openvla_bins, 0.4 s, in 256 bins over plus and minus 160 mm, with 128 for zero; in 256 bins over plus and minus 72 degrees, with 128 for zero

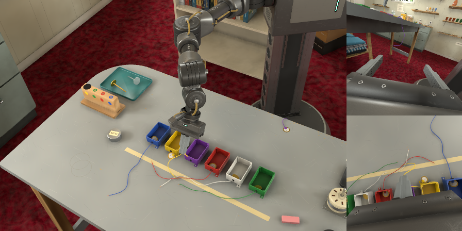R 35 121 1400, -16 90 41, -85 -34 40, 0. L 783 50 1661, -98 9 20, 8 -72 69, 110. Camera 2062, -8 -67 -73

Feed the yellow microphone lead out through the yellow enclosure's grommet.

137 148 124 141 132 119 0 128 128 128 128 128 128 255
